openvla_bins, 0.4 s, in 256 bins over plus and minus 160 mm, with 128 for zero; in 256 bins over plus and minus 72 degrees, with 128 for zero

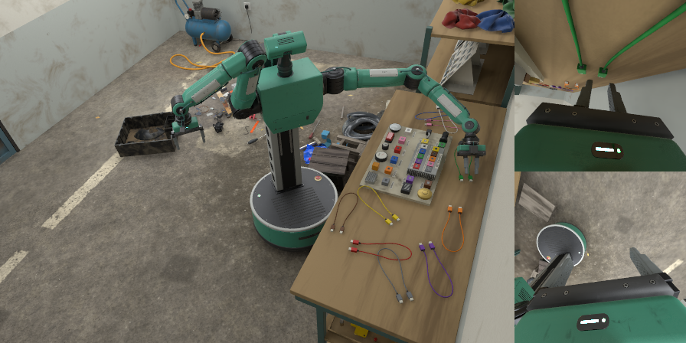R -304 -130 1926, 12 72 68, -95 27 -12, 110. L 982 0 1925, -4 99 -10, 98 2 -19, 30. Base. Camera 1471, -12 -72 -68

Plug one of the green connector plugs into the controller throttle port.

128 128 128 128 128 128 255 129 133 135 128 129 129 70 128 128 128
